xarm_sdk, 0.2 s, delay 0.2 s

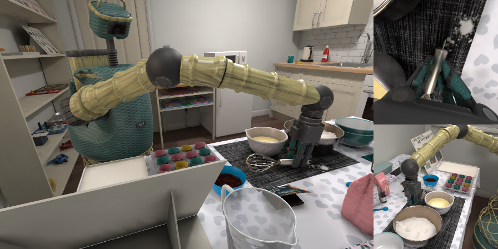R 891 147 30, -10 -3 -99, 71 -70 -5, 23. Base. Camera 963 -565 424, -59 72 -37, 79 62 -5
arm.set_servo_cartesian([891.1, 147.0, 30.5, -177.0, 5.2, 45.8])
arm.set_gripper_position(175)
base.move(0.0, 0.0, 0.0)

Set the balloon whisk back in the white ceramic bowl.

arm.set_servo_cartesian([891.2, 146.9, 30.3, -177.0, 5.2, 45.8])
arm.set_gripper_position(314)
